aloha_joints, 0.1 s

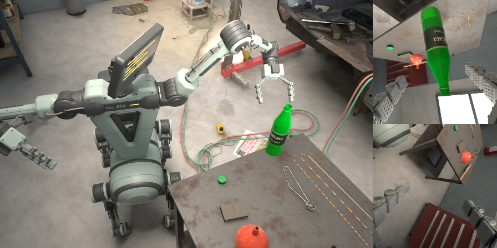R joints 16 88 25 127 129 -80 92, 389 -228 269, 32 62 -71, 59 46 66, 116. L joints 162 31 69 105 70 102 37, 182 622 221, 84 -9 -54, 10 100 -1, 116. Torso joints 212. Camera 987 91 1012, -68 13 -72, 18 98 0
[2.836, 0.549, 1.202, 1.833, 1.220, 1.781, 0.640, 1.00, 0.272, 1.541, 0.433, 2.210, 2.252, -1.395, 1.608, 1.00, 0.212]

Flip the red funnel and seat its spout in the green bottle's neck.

[2.831, 0.676, 1.235, 1.820, 1.309, 1.823, 0.543, 1.00, 0.218, 1.328, 0.425, 2.260, 2.124, -1.347, 1.634, 1.00, 0.213]
